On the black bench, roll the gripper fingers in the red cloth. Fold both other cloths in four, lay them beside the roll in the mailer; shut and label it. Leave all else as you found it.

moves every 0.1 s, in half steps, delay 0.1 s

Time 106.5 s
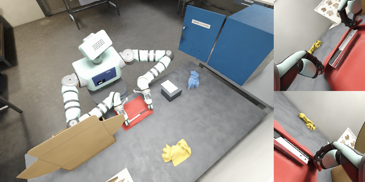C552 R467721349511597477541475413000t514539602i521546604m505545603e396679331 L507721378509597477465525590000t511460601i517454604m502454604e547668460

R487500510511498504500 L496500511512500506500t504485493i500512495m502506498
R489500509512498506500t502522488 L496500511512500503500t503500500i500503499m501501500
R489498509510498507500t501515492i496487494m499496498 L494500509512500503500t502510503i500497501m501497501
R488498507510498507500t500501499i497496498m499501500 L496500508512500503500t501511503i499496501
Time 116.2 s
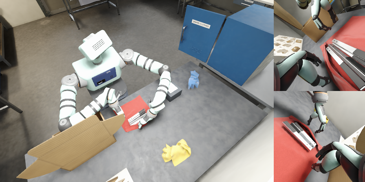C552 R457714361493599511554514417020t513523605i518555605m503556605e390671328 L496723346498600499581502559048t513491604i518430605m503430605e537676428

L496492505t500507500i500493500m500493500
L496494505500502500500t500502500i500498500m500498500
Lt500507500i500493500m500493500
L496496505t500502500i500498500m500498500
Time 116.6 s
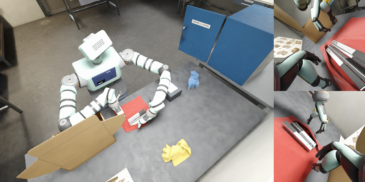C552 R457714361493599511554514417020t513523605i518555605m503556605e390671328 L496722347498600499582502558058t513496604i518425606m503425605e537676429

L495498506t500508500i500493500m500493500
L495498506t500503500i500498500m500498500
L495498506t500507500i500493500m500493500
L496500505t500503500i500498500m500497500
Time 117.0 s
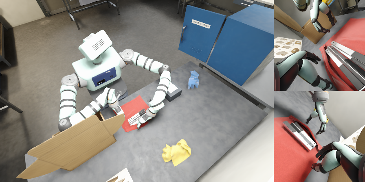C552 R457715361493599511554514417020t513523605i518555605m503556605e390671328 L495722348498600499582502558070t512502605i518419606m503420605e538676429

L496500505t500506499i500494499m500493500
L496500505t500503500i500498500m500497500
L496502505t500504499i500496499m500496500
L496506505
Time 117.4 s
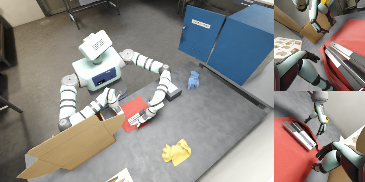C552 R457715361493599511554514417020t513523605i518555605m503556605e390671328 L495722349498600499582502558081t512508604i518413605m503414605e538676430

L496508505
L497510502
L497510502
L495510504
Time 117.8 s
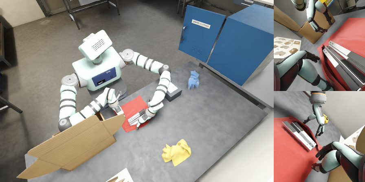C552 R457715361493599511554514417020t513523605i518555605m503556605e390671328 L494725349498600499582502558081t512509604i518414605m503412605e538678430

L496510505
L498510504
L498506501
L498502501
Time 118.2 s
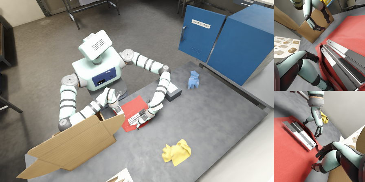C552 R457714361493599511554514417020t513523605i518555605m503556605e390671328 L494728350498600499582502558081t512509603i518414605m503412605e538679430

L500502500
L504502495
L506500491
L507500490
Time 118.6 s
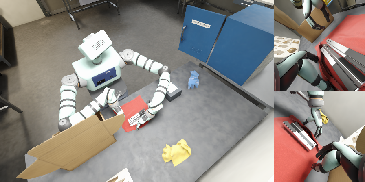C552 R457714361493599511554513417020t513523605i518555605m503556605e390671328 L494728349499600499582502558081t513510603i518414605m503412605e537679429

L507500487
L507500487t500498501
L507500487
L509500488
